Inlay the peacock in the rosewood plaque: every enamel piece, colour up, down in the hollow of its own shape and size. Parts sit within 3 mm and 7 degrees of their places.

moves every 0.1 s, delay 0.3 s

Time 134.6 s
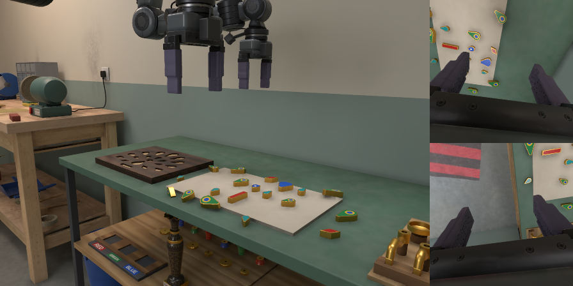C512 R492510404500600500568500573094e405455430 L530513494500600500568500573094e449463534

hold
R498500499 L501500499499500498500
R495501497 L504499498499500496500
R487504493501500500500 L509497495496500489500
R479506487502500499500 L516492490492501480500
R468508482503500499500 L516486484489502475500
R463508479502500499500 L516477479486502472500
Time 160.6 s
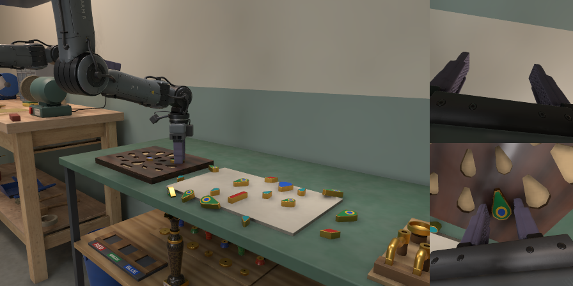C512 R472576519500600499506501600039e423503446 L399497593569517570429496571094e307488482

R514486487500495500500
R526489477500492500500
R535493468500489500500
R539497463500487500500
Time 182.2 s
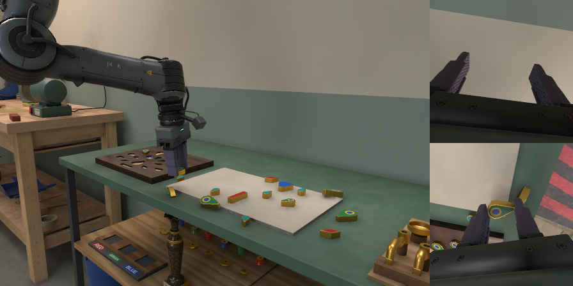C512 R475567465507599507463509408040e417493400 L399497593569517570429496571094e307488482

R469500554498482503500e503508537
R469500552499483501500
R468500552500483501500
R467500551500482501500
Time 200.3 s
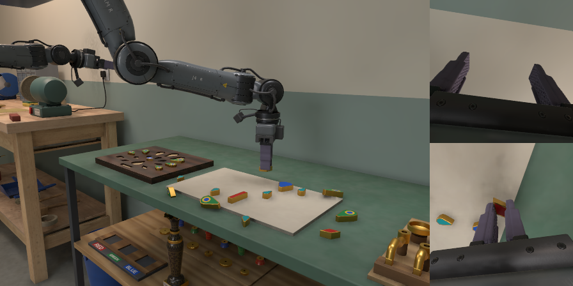C512 R536569479501600500527500596017e453497452 L399497593569517570429496571094e307488482

R441501515500467501500
R441501516500467501500
R441501515500467501500
R441501515500467501500
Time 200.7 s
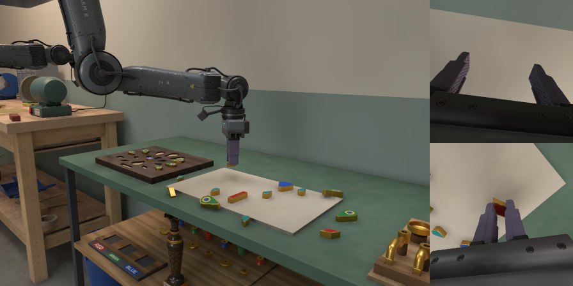C512 R511567486501600500480500598017e434502444 L399497593569517570429496571094e307488482

R441500515500467500500
R441501515500467500500
R442502515500468501500
R444503515500469501500
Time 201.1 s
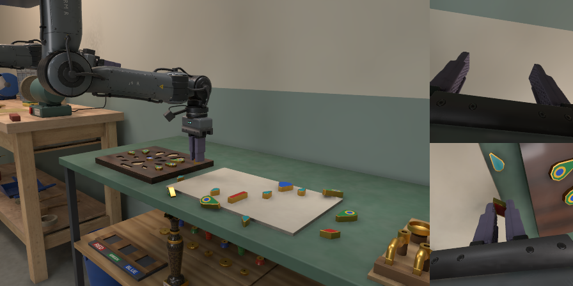C512 R485568493500600500434500575017e419503435 L399497593569517570429496571094e307488482

R447503514501470500500
R456504512501475500500
R467505509500481501500
R479504506500487501500
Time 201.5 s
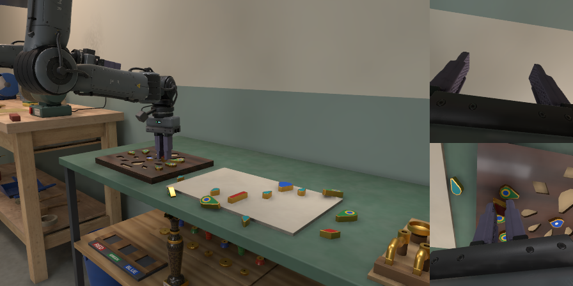C512 R459568500501600500406501535017e414501424 L399497593569517570429496571094e307488482

R489503503500493500500
R496502501
hold
hold
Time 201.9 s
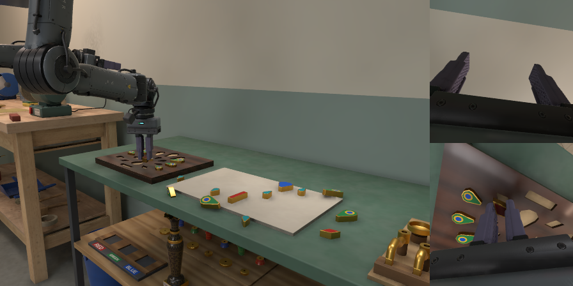C512 R446570504500600501400500509017e417501419 L399497593569517570429496571094e307488482

R500500500
hold
R500501500
R501504501
R501507501500499500500
